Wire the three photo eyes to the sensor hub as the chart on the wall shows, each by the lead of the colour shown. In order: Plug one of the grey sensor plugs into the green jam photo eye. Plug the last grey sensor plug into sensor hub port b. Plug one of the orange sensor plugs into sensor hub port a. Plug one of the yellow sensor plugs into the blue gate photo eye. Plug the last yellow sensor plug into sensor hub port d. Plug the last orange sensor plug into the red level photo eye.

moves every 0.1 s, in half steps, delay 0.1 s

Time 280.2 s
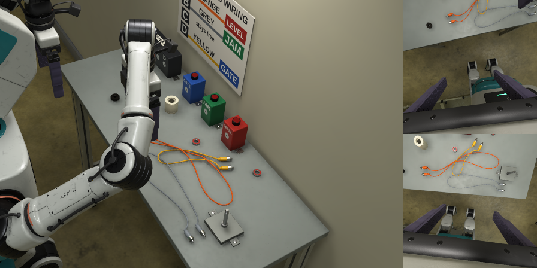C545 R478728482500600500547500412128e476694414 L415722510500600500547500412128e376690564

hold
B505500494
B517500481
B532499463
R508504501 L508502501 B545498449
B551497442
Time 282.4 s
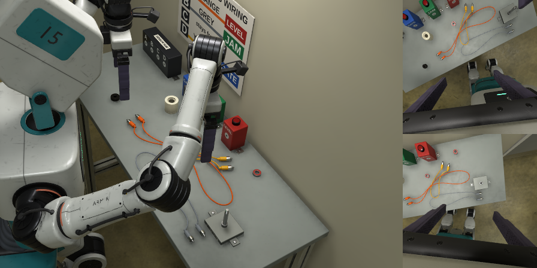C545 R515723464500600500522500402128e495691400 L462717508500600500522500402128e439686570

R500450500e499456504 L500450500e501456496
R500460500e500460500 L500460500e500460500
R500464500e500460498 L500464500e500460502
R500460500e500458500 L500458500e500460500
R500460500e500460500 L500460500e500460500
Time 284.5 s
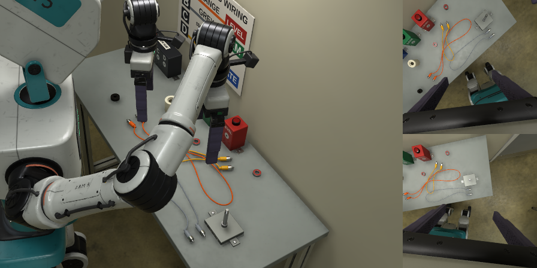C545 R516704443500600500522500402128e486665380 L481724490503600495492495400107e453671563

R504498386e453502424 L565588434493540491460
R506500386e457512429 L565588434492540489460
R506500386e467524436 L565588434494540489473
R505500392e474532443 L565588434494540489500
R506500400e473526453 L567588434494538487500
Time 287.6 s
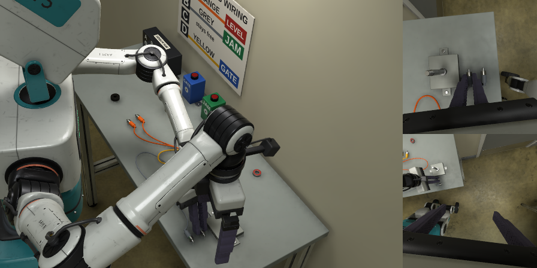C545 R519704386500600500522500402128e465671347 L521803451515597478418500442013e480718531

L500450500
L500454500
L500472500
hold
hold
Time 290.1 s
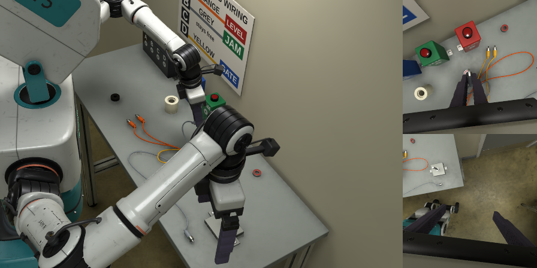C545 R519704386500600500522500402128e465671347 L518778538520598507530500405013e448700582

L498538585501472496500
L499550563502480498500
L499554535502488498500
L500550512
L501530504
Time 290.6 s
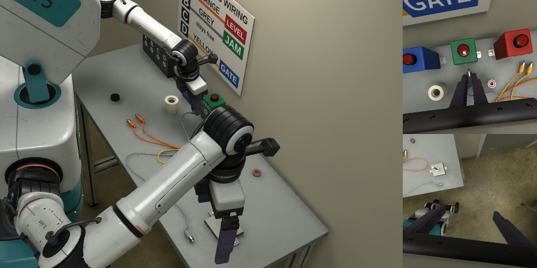C545 R519704386500600500522500402128e465671347 L518789559520597512552500414013e441706588

hold
hold
hold
hold
L507500503
L513500508
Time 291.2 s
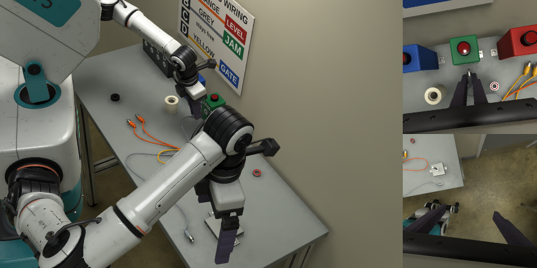C545 R519704386500600500522500402128e465671347 L518792559521597513552500415013e441708588

L516500510
L515500508
L515500506
L518502510
L520502511
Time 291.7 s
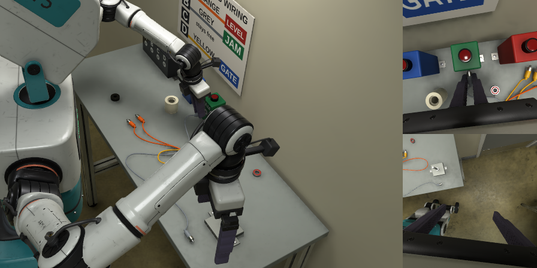C545 R519704386500600500522500402128e465671347 L521792561520597512552500415013e443708587

L522502513e507494495
hold
L516502510
hold
hold
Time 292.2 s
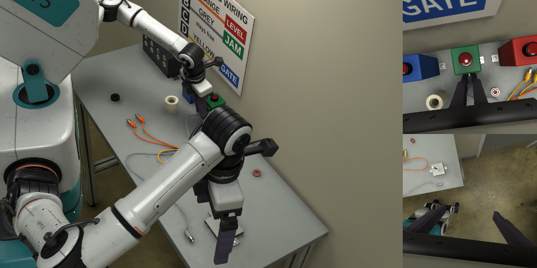C545 R519704385500600500522500402128e465671347 L522792562519597512552500415013e444707586

hold
L505502503
L498502498
L495502497
hold
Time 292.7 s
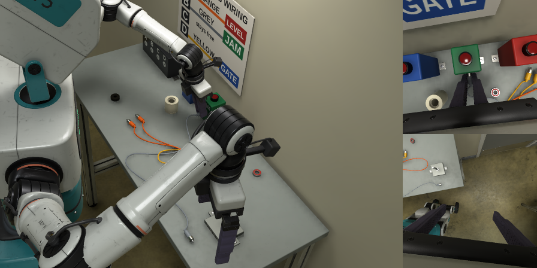C545 R520704386500600500522500402128e465671347 L522792562521597513552500415013e444707587

hold
L496500499500500502514
hold
hold
L498500498
L499488494
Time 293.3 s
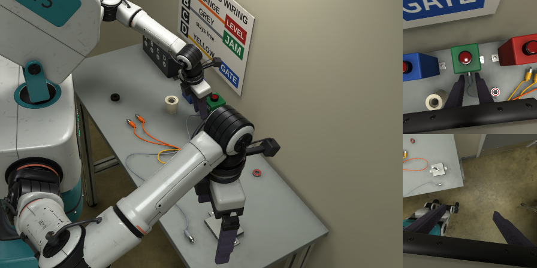C545 R519704386500600500522500402128e465671347 L522792562521597513552500415027e443707587

L498464488
L497450466498508502500
L495456436499518504500
L493470410501528504500
L490484392501536504500
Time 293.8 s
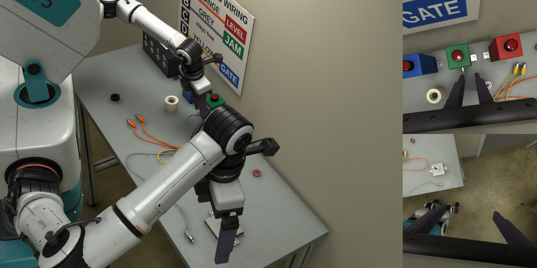C545 R519704386500600500522500402128e465671347 L521784554520597511546500411027e445703585

L491492382499542506500e542486466
L489498380497546507500e547490459
L489500380499548504500e546496457
L489502380498550502500e548502453
L491500380496554503500e545500449
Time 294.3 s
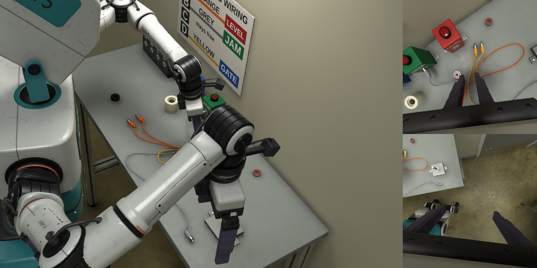C545 R519704386500600500522500402128e465671347 L519781522519598503507501400027e457701575

L491500380496554503500
L491500380496554501500
L489500380496554499500
L489500380495552497500
L489500380495550495500
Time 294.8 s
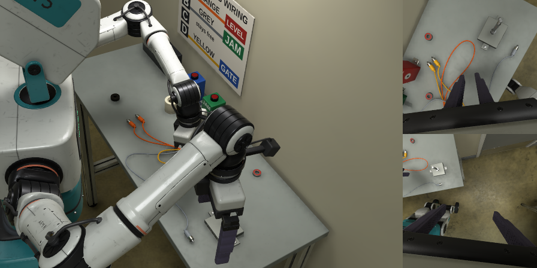C545 R519704386500600500522500402128e465671347 L516781488516598491456499410027e470702559

L491502380495546495500
L491504382495544495500
L490514390495540495500
L492528406497532494500e517520433
L494540432497522496500e511522448
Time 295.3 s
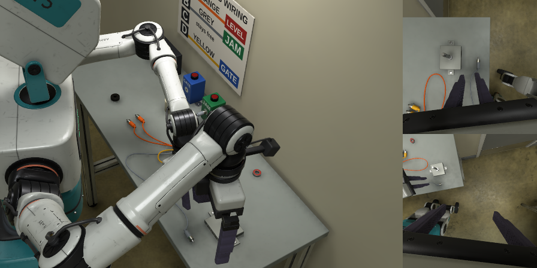C545 R519704386500600500522500402128e465671347 L514783455514597481422499438027e479706538

L497546464497512496500
L500536486498506498500
L499516496
hold
L500500502
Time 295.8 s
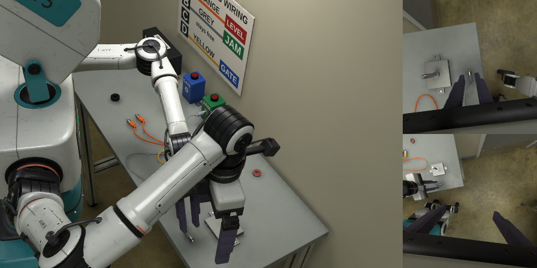C545 R519704386500600500522500402128e465671347 L513792445513597478415500448027e481712530

hold
hold
L500526500
L500550500500498498500
L500552500
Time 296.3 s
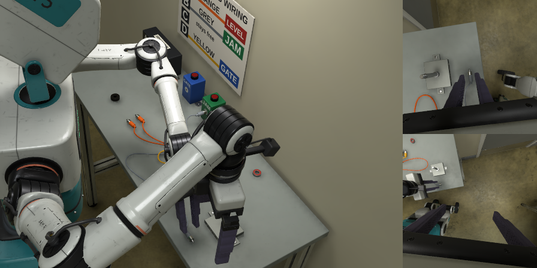C545 R519704386500600500522500402128e465671347 L513794445513597478415500447027e481713530

L502540500500498500500
L500524502
L500508500
hold
hold
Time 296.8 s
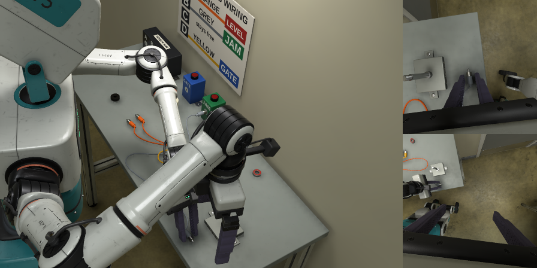C545 R519704386500600500522500402128e465671347 L513803445514597478416500446027e481718529

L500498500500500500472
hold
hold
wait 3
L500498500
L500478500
